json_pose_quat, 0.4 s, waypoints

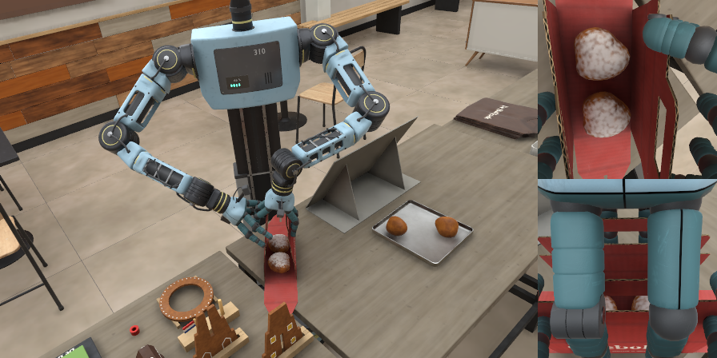R 403 -25 152, 11 78 -62, 99 -14 -1, 112, tips 19 -66 131, 19 66 131, -19 66 131, -19 -66 131. L 407 1 143, -4 -24 -97, -15 -96 24, 96, tips 19 56 131, 19 -56 131, -19 -56 131, -19 56 131. Base. Camera 1357 -56 939, -83 5 -55, 13 99 -10
{"right": {"position": [0.403, -0.025, 0.152], "rotation": [0.289, -0.681, -0.587, -0.329], "gripper": 0.112, "thumb": [0.019, -0.066, 0.131], "index": [0.019, 0.066, 0.131], "middle": [-0.019, 0.066, 0.131], "ring": [-0.019, -0.066, 0.131]}, "left": {"position": [0.407, 0.001, 0.143], "rotation": [0.120, 0.990, -0.076, -0.009], "gripper": 0.096, "thumb": [0.019, 0.056, 0.131], "index": [0.019, -0.056, 0.131], "middle": [-0.019, -0.056, 0.131], "ring": [-0.019, 0.056, 0.131]}, "base": [0.000, 0.000, 0.000]}

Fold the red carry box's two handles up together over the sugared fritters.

{"right": {"position": [0.403, -0.025, 0.153], "middle": [-0.019, 0.065, 0.132], "ring": [-0.019, -0.067, 0.132]}, "left": {"position": [0.402, 0.004, 0.128], "rotation": [0.001, 0.997, -0.077, -0.001], "thumb": [0.019, 0.057, 0.131], "index": [0.019, -0.056, 0.132], "middle": [-0.019, -0.056, 0.132]}}
